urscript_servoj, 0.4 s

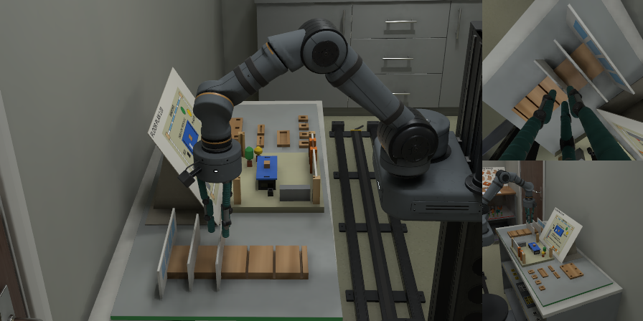R joints -70 59 35 90 -17 65 81, 511 227 119, 0 1 -100, 100 3 0, 28. Torso joints 703. Base. Camera 342 1436 958, 9 -87 -48, -100 -8 -4
servoj([-1.2228, 1.0309, 0.6026, 1.5691, -0.2996, 1.1305, 1.4170])
rq_move(200)
set_torso([0.703])
set_base([0.000, 0.000, 0.0000])

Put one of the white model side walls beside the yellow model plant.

servoj([-1.2391, 1.0519, 0.6565, 1.5902, -0.2700, 1.0393, 1.4390])
